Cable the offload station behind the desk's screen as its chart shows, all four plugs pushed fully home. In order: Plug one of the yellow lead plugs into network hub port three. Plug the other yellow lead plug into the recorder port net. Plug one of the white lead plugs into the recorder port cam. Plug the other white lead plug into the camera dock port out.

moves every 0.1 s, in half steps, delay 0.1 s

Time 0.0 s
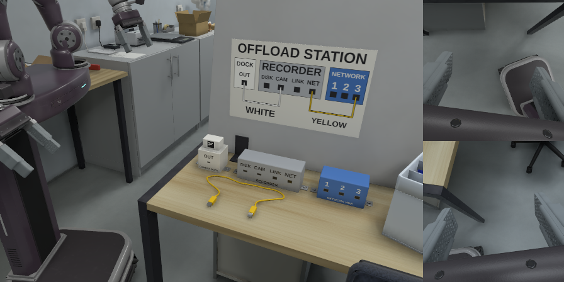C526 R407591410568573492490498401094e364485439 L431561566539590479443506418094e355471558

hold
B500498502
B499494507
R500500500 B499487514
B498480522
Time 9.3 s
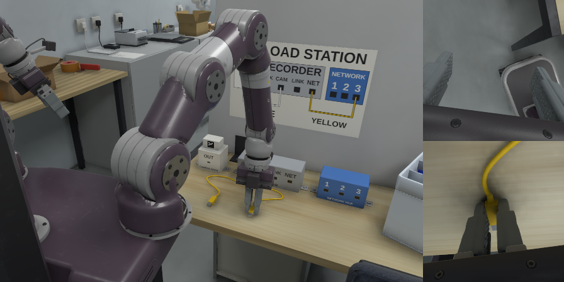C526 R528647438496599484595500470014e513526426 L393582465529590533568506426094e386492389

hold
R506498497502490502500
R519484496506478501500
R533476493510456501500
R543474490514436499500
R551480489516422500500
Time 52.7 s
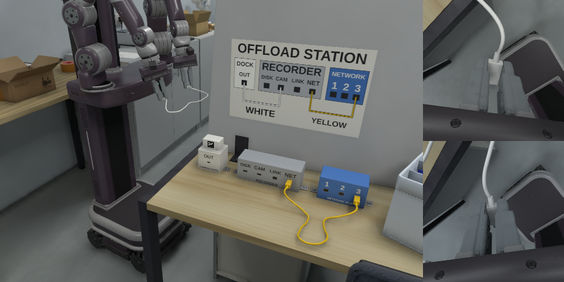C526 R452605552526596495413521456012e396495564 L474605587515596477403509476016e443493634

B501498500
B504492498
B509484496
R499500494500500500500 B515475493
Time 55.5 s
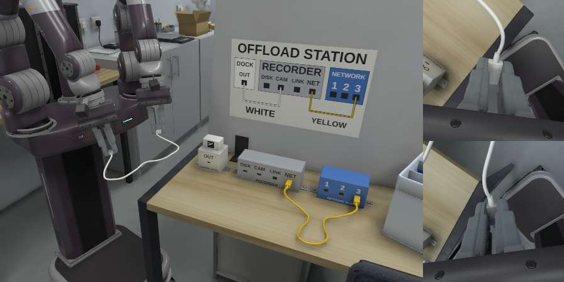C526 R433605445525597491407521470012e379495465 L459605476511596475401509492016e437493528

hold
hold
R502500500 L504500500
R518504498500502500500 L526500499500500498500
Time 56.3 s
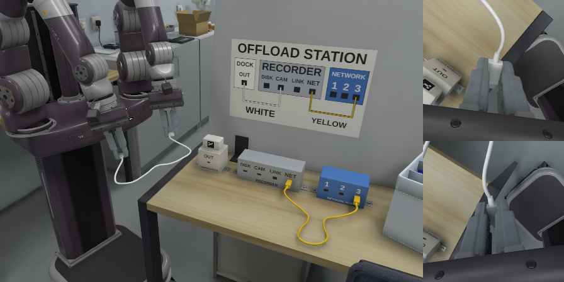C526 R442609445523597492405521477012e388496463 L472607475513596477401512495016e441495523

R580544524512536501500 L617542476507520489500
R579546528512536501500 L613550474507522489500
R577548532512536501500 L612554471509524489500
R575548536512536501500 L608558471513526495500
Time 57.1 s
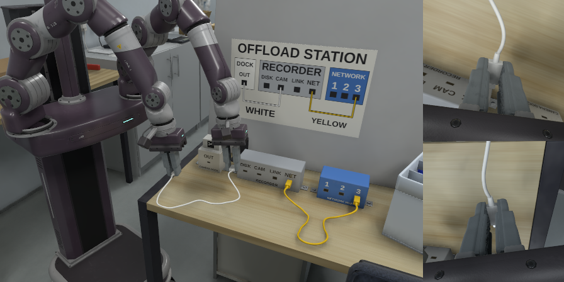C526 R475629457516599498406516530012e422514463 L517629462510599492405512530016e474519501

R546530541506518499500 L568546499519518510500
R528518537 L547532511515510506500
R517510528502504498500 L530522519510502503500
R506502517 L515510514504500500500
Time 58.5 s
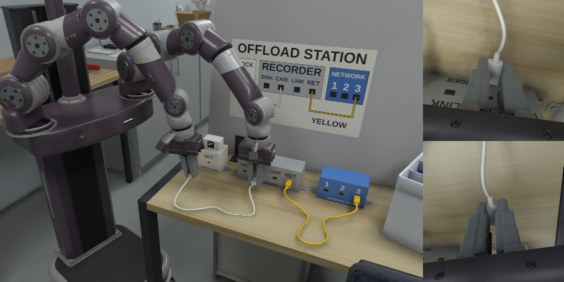C526 R484635466517599499410515541012e431524468 L531639464502600505409500541016e488539495

hold
L498498502
L499498506498500500500
L501496510
L503496512498500502500
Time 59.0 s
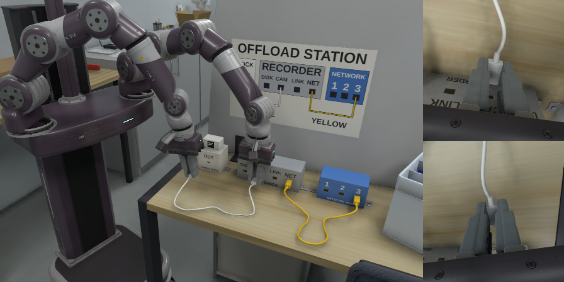C526 R484635466517599499410515541012e431524468 L532639465502600504409500541016e488539496

L503496512498500502500
L501496510
L501496510
L503496510
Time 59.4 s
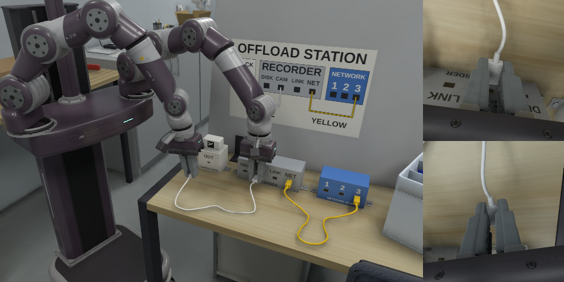C526 R484635466517599499410515541012e431524468 L532639467501600503409500541016e489538497

L503498510
L503498510
L503496512
L505496515
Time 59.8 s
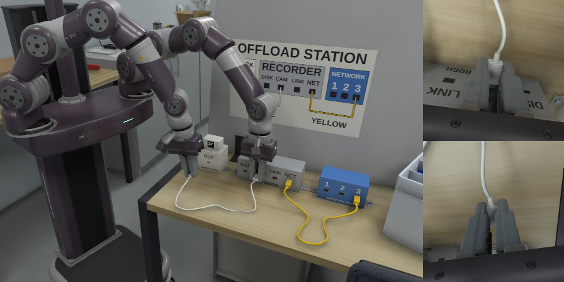C526 R484635466517599500410515541012e431524467 L533639469501600503409500541016e489538499

L504496517
R498498502 L506496519
L506496521
L506496521
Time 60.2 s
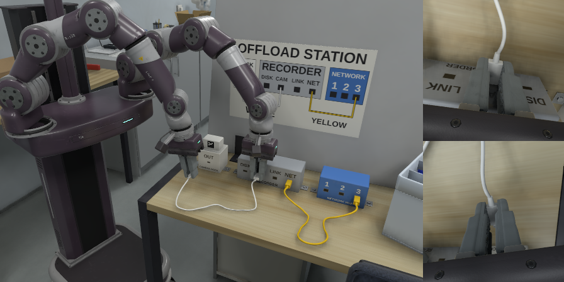C526 R484635465517599500410515541012e431524467 L534639470501600502409500541016e490537500

L508496523
L498498502500500500500
L498498502502500498500
hold
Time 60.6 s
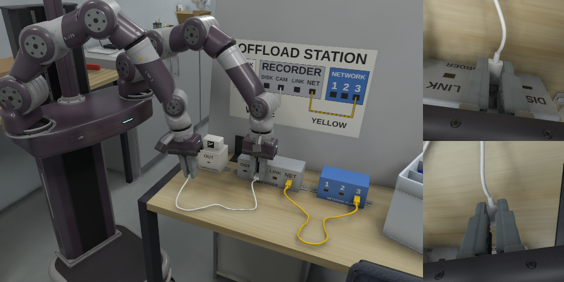C526 R484635465517599500410515541012e431524467 L534639470501600501409500541016e490537500

hold
hold
hold
L498496502504498500500
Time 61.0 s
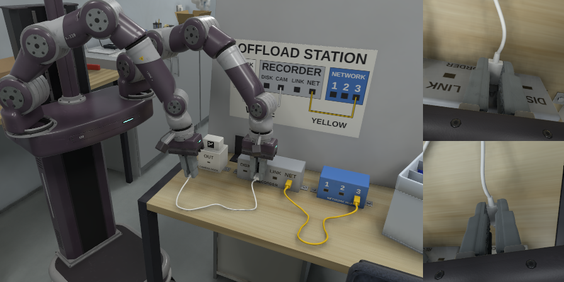C526 R484635466517599500410515541012e431524468 L534639470501600501409501541016e490537500

L496496500
hold
hold
L498496504
L499496506
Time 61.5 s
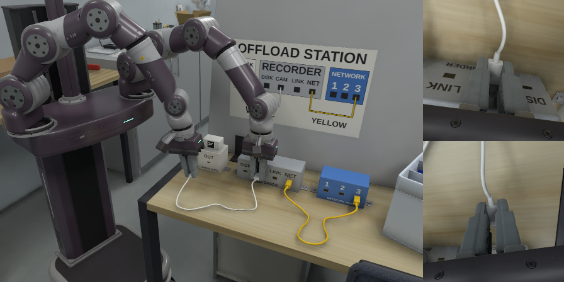C526 R484635466517599499410515541012e431524468 L534639470501600503409500541016e490537499

hold
L499496506
hold
hold
L500496504500500498512
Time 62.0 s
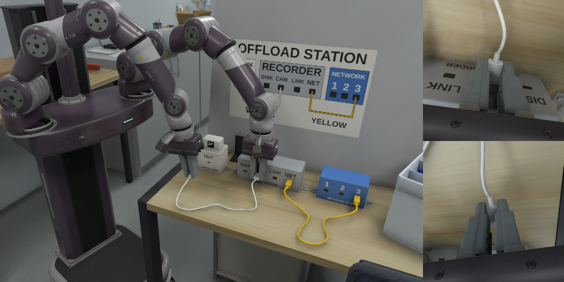C526 R484635465517599500410515541012e431524467 L534639470501600502409500541016e490537500

L498496504
L498496502
R500498502 L498492500
R507502507502500502500 L496474498500500498500
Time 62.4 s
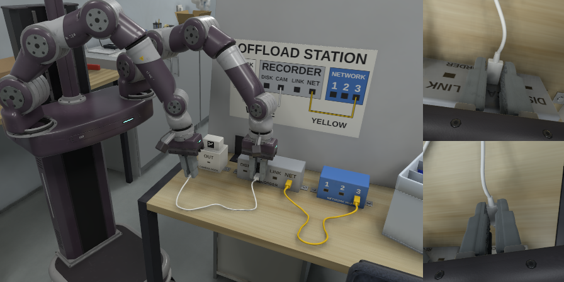C526 R484635466517599499410515541012e431524468 L534639470501600502409501541028e490537500

R519506512504500504500 L497452494498500496500
R532508519507500509500 L499424488493500489500
R539510526509498511500 L501404486488500483522
R543510533509498511500 L507392487482500478500
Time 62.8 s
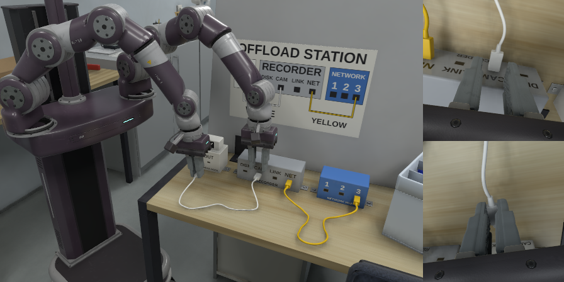C526 R490637469511599503409509541012e435527468 L534627469507600498409507541042e486530501

R544510537507498511500 L515388490480500478500
R536506536505500509500 L517402492488500485500
R527504533504500504500 L517420494495500493500
R517502526 L513440493
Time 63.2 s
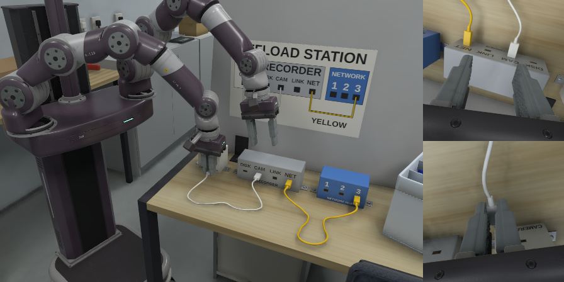C526 R498639476503600507409500541012e441537470 L537607467520597488411523539050e478516508

R508500519 L508460497
R503498508 L502480498
L500490500
R498498500
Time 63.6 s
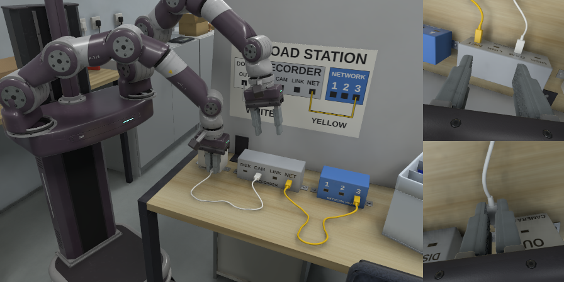C526 R500639479503600508409500541012e443540472 L539599466520597487411524539050e476514509

hold
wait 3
L496498498
hold
hold
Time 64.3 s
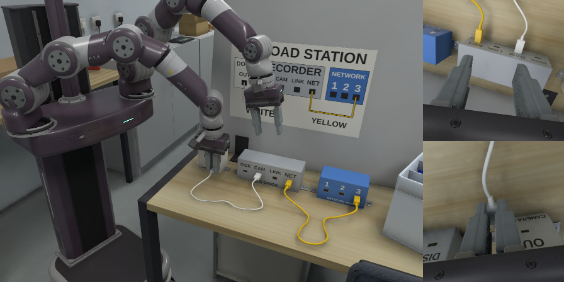C526 R500639479504600508409500541012e443540472 L539599466520597487411523539050e476514509

hold
R496498502
R491498505
R489498507
R487498507
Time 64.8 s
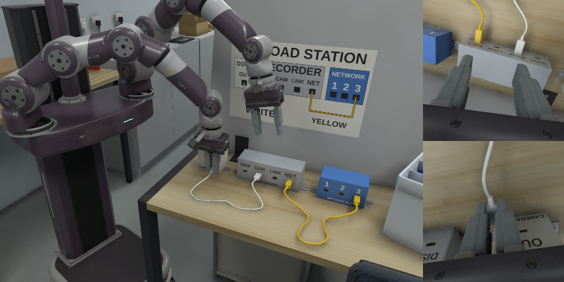C526 R500639480504600508409500541012e443539473 L539599466520597487411523539050e476514509

R487498507
R489498507
R489498507502500500500
R487498507
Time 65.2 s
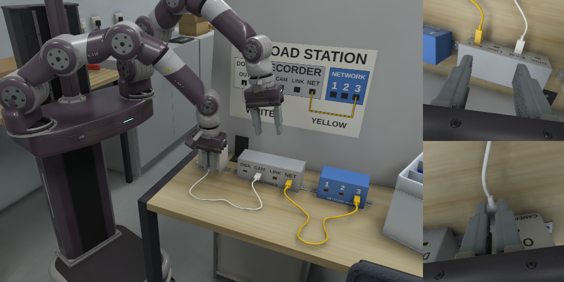C526 R498639481504600508409500541012e442538474 L539599466520597487411523539050e476514509

R487498507
R489496509
R489498509
R487498507
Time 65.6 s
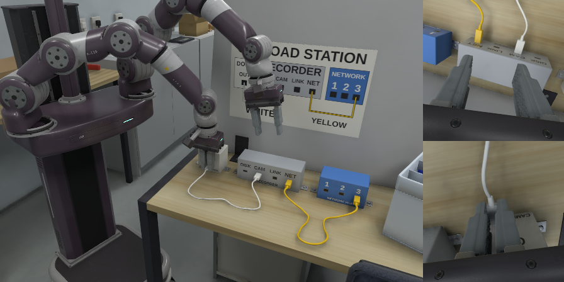C526 R496639483504600508409500541012e441537474 L539599466520597487411523539050e476514509

R487498507
R489498507
R489498509
R495498510
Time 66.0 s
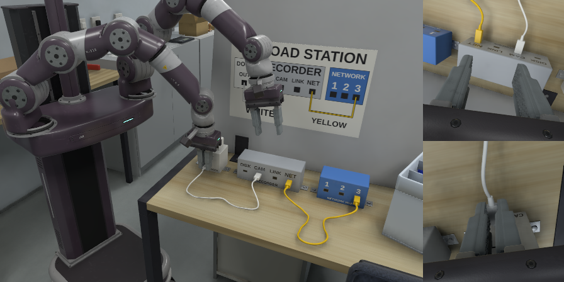C526 R494639484504600508409500541012e440536475 L539599466520597487411523539050e476514509

R501498510
R503498510
R503496510502500498500
R503498512
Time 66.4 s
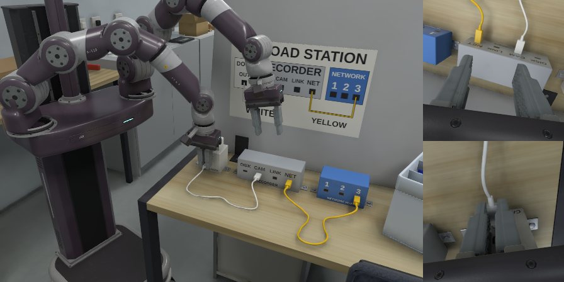C526 R494639486503600508409500541012e440536476 L539599466520597487411523539050e476514509

R505498515 L498498502
R504498517
R506498519
R508498521502500498500
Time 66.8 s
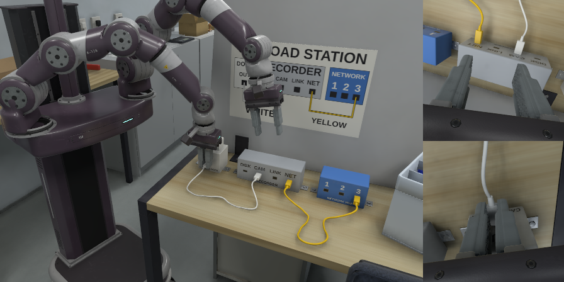C526 R495639487504600508409500541012e440536477 L539599465520597487411524539050e476514509

R506498521
R500498502500500500500
R500498502502500498500
hold
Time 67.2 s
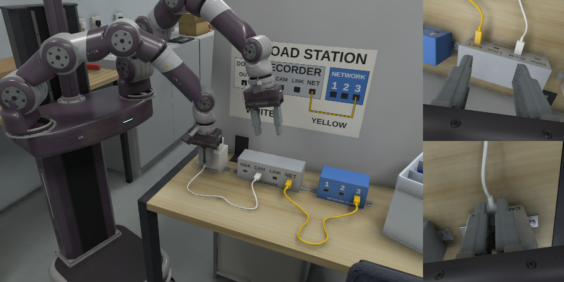C526 R495639488503600507409500541012e440537478 L539599465520597487411524539050e476514509

hold
R500498504
hold
hold
R498498502502500498500
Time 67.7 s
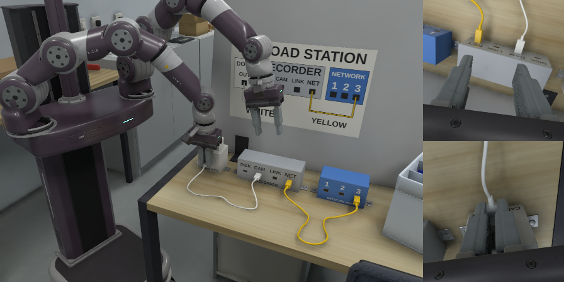C526 R495639488503600508409500541012e440536477 L539600466520597487411523539050e476514509

R498498498
R496498498
hold
R498496500
